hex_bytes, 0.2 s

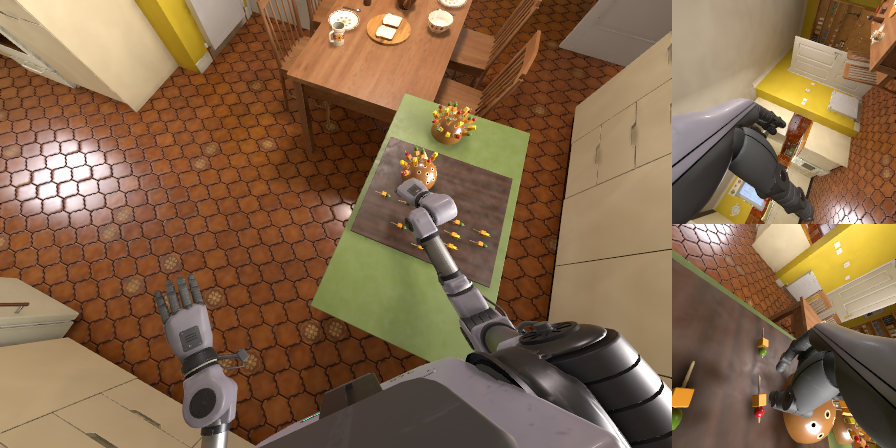R 261 766 357, 25 93 26, -63 -4 77, 15, tips 15 25 124, 22 67 125, 5 43 74, -11 40 66, -27 38 59. L -355 580 -4, -63 61 49, -1 62 -78, 96, tips 15 12 123, 26 -105 124, 5 -106 125, -16 -106 122, -40 -102 103. Base. Camera 840, 0 95 31, 100 0 0

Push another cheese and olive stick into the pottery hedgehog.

8457A97F9823908973D88800800800800800800800800800800800800800800800800800800800800800000800800800800800800800800800800800800800800800800800800
